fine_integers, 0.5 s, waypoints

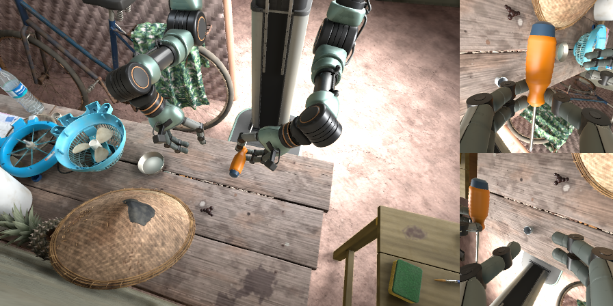R 506 -123 901, -4 43 -90, 30 -86 -42, 39, tips 0 -29 146, 12 27 147, -12 28 146. L 484 18 882, 0 -71 -71, -1 -71 71, 15, tips 0 16 145, 12 -15 147, -12 -16 146. Camera 856 131 1497, -49 -21 -85, -28 96 -7
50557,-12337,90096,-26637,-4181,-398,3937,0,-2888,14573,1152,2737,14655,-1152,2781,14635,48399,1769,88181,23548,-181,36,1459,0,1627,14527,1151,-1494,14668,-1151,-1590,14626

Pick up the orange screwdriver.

46354,-24162,88451,-29478,-9921,-2726,3939,0,-2865,14598,1151,2773,14663,-1151,2764,14653,48299,3777,88964,23203,-4563,1803,7,0,-1034,13184,1151,581,13697,-1151,387,13749
